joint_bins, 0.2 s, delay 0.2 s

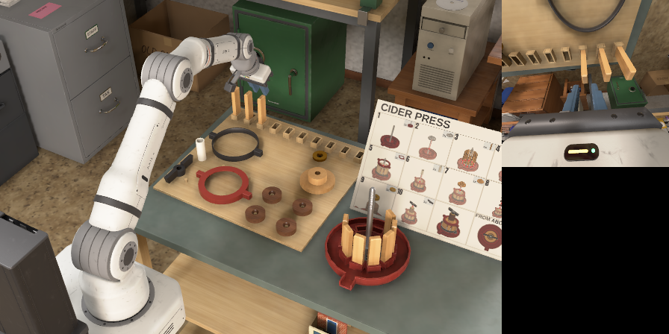R joints -7 50 65 -6 39 12, 837 82 147, 45 -1 -89, 2 100 0, 23. Torso joints 447. Base. Camera -603 -826 1303, 63 42 -65, 52 -85 -5

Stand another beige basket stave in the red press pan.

128 130 130 127 124 129 53 128 128 128 128
